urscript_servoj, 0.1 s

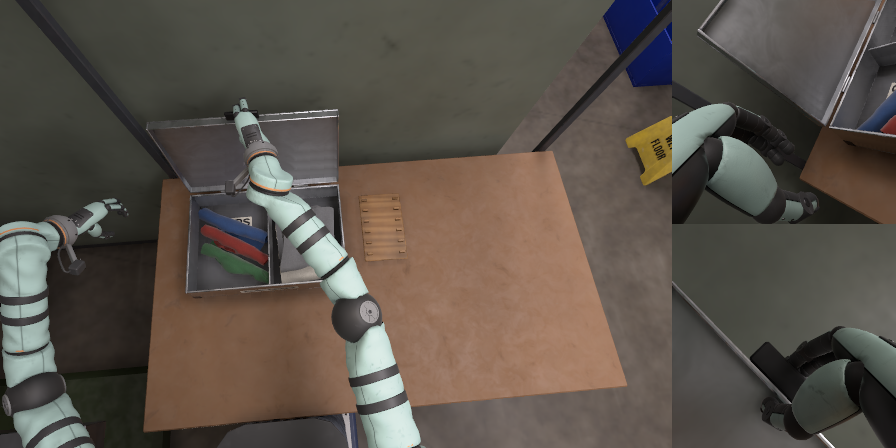R joints 99 15 -46 34 28 -36 55, 805 13 1191, 71 16 -69, 67 16 72, 18, tips 14 30 101, 17 61 105, 3 61 104. L joints 62 54 -11 75 99 -95 15, 639 327 1075, 12 -7 -99, -86 50 -14, 38, tips 13 -14 104, 18 -65 105, 3 -64 105. Torso joints 236. Base. Camera 296 -136 1891, 34 -3 -94, -9 -100 0
servoj([1.7215, 0.2673, -0.7968, 0.5978, 0.4930, -0.6255, 0.9623]) # right
rq_move(198) # right
set_thumb([0.014, 0.030, 0.101]) # right
set_index([0.017, 0.061, 0.105]) # right
set_middle([0.003, 0.061, 0.104]) # right
servoj([1.0777, 0.9431, -0.1959, 1.3152, 1.7258, -1.6645, 0.2627]) # left
rq_move(134) # left
set_thumb([0.013, -0.014, 0.104]) # left
set_index([0.018, -0.065, 0.105]) # left
set_middle([0.003, -0.064, 0.105]) # left
set_torso([0.236])
set_base([0.000, 0.000, 0.0000])

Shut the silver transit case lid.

servoj([1.7140, 0.2939, -0.7752, 0.6798, 0.5892, -0.7462, 0.9328]) # right
rq_move(127) # right
set_thumb([0.013, 0.013, 0.105]) # right
set_index([0.017, 0.067, 0.106]) # right
set_middle([0.003, 0.065, 0.106]) # right
rq_move(135) # left
set_thumb([0.012, -0.014, 0.104]) # left
set_index([0.018, -0.066, 0.105]) # left
set_middle([0.003, -0.064, 0.106]) # left
set_base([0.000, 0.000, -0.0001])
